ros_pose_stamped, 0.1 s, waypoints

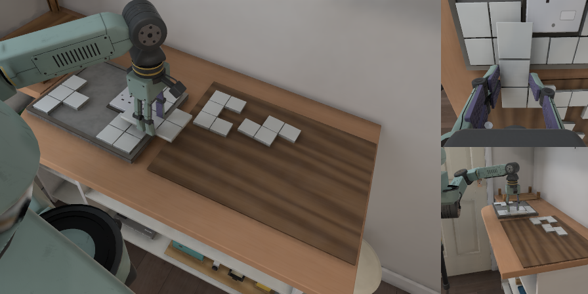R 584 180 71, 0 -1 -100, 100 9 0, 48. Base. Camera 185 -197 644, 57 27 -77, 54 -84 11
pose: {position: {x: 0.5840, y: 0.1804, z: 0.0715}, orientation: {x: 0.673, y: 0.739, z: -0.002, w: 0.005}}
gripper: {position: 0.0484}
base: {forward: 0.0000, left: 0.0000, turn_left: 0.000}

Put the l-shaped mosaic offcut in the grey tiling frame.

pose: {position: {x: 0.5546, y: 0.2431, z: 0.0714}, orientation: {x: 0.688, y: 0.726, z: 0.000, w: 0.001}}
gripper: {position: 0.0388}
base: {forward: -0.0006, left: 0.0004, turn_left: 0.000}
